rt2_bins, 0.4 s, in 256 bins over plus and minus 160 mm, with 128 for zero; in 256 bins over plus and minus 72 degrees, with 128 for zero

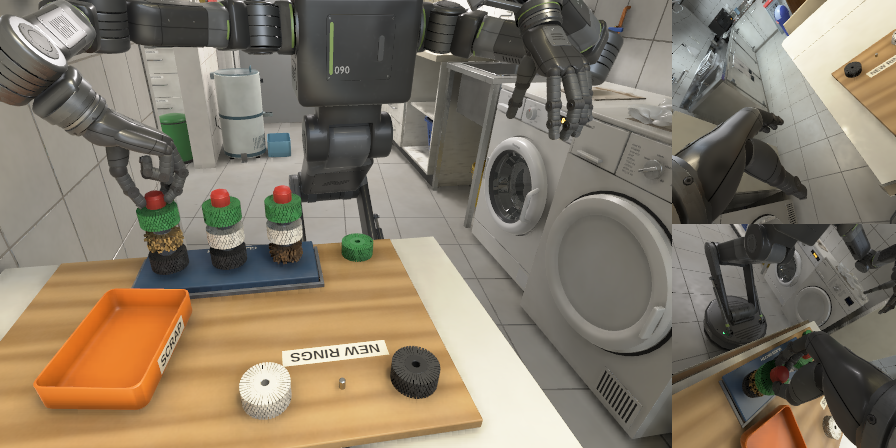R 454 -410 169, -1 0 -100, -46 89 0, 21, tips 14 28 124, 25 63 126, 6 64 125, -10 42 56, -22 42 51. L 481 184 259, 0 0 -100, -100 0 0, 96, tips 15 12 123, 21 -106 124, 4 -106 125, -13 -107 122, -28 -104 102. Base. Camera 1025 -252 421, -85 18 -49, 20 98 1

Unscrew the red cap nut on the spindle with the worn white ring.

0 127 127 128 128 128 42 183 128 124 128 128 132 128 128 132 128 128 128 128 128 128 128 128 128 128 128 128 128 0 128 128 128 128 128 128 128 128 128 128 128 128 128 128 128 128 128 128
